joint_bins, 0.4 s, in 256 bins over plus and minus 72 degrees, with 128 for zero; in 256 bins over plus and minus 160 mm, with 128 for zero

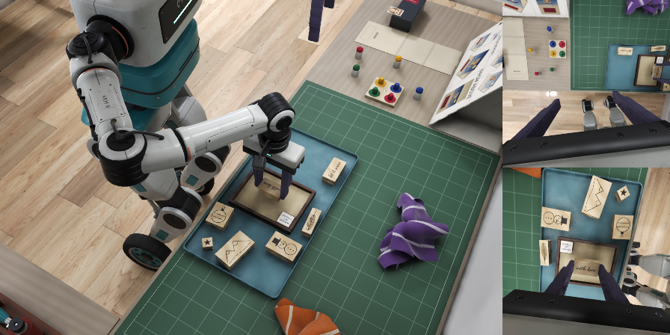R joints 96 51 -97 100 -87 87 149, 473 -255 891, 0 1 -100, -98 18 0, 58. L joints 128 21 -104 78 -56 98 -125, 470 102 1119, 0 0 -100, 0 -100 0, 128. Torso joints 321. Camera 667 -908 1865, -21 56 -80, 94 35 0

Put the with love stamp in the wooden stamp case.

125 127 127 128 125 125 129 89 128 128 128 128 128 128 128 255 128
